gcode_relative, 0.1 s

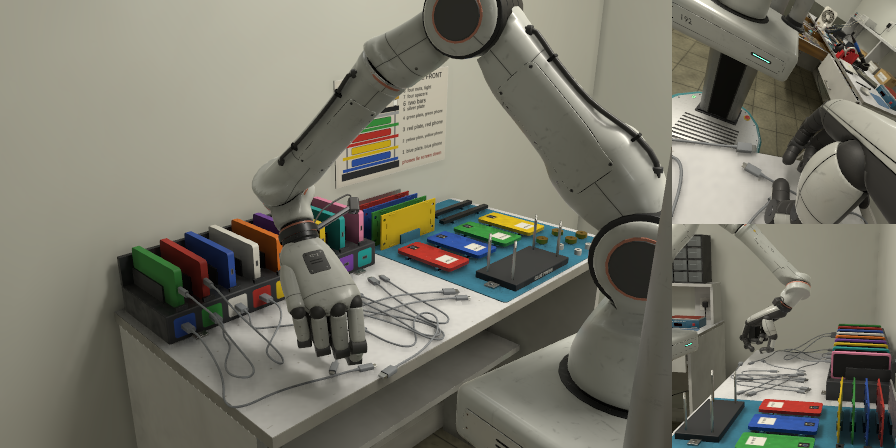R 417 200 33, -6 -9 -99, -97 22 4, 11, tips 25 44 154, 25 89 157, 9 62 105, -14 57 94, -30 55 85. Base. Camera -317 684 572, 79 -51 -34, -55 -84 -2

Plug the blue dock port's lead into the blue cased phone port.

G91 G1 X-4.6 Y-9.3 Z-1.1 A0.6 B0.3 C3.2 S11.7
M100 (thumb) 0.8 -0.6 0.9
M100 (index) 0.1 1.2 0.8
